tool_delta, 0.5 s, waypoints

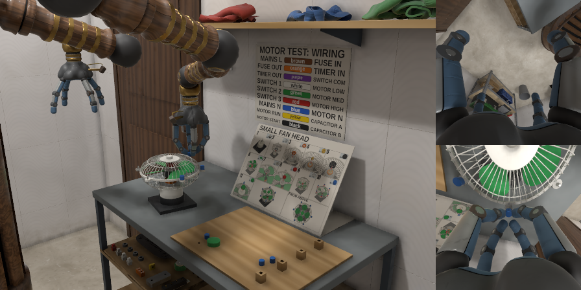R -105 460 1483, 1 100 0, -23 0 97, 17, tips 0 -21 178, 22 1 179, 0 16 176, -15 0 175. L -574 310 1640, 0 100 0, 77 0 -64, 195, tips 0 110 179, 110 0 179, 0 -110 179, -110 0 179. Base. Camera 634, 0 28 96, 100 1 0

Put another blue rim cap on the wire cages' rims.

R500500506500500500485t499504498i495496498m500500500r500500500 L500500500500500500500 B500500500
